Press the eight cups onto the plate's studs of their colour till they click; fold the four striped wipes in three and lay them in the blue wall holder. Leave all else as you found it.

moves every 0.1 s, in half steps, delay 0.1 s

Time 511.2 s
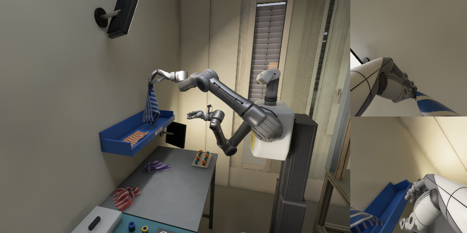C516 R525603604403523507508500600045t514520634i524581636m507582635r488582631e604667601 L455538596421557476560579490000t518455635i528447635m507448636r489448632e545528521

R507508515500498500500 L504558501t503476490
R506508513500498500500 L508556497t503476490e492518507
R508506510501498502500 L518550492500502500500t503476490
R509508509501498502500 L534540487500504500500t503476490
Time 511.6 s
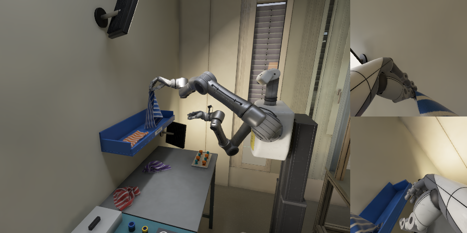C516 R525605608403523506506500600045t514520634i524581636m507582635r488582631e608668604 L456551597421557476560579489000t518455635i528447635m507448636r489448632e543531522

R509508509501498502500 L546528480500506500500t503476490
R508508510501498502500 L551518477499506498500t503476490
R506508511501498502500 L555512475499506498500t503476490e503470476
R506510511500498500500 L555508475499506498500t503476490e507470477
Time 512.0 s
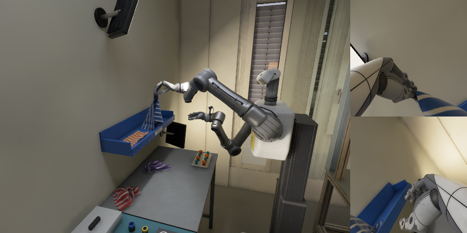C516 R527607610402522504504500600045t514520634i524581636m507582635r488582631e614669606 L465557594420556480559579486000t518455635i528447635m507448636r489448632e542527516

R506512511500498500500 L555508475499506498500t503476490e505474477
R506512511501498502500 L555508475499506498500t503476490e503478478
R505512509501498502500 L555508475500506500500t503476490e504478480
R507512508 L555508475500506500500t503476490e504480482
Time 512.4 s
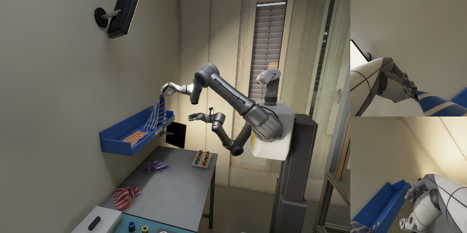C516 R528610613402521502502500600045t514520634i524581636m507582635r488582631e619671608 L476559590419556484559579483000t518455635i528447635m507448636r489448632e543520510

R507512508501498502500 L555508475499506498500t503476490
R507512508e528500516 L555514475499506498500t503476490e508482487
R505512509501498502500 L553516474499506498500t503476490e514478491
R505512509 L553520476499506498500t503476490e512482492
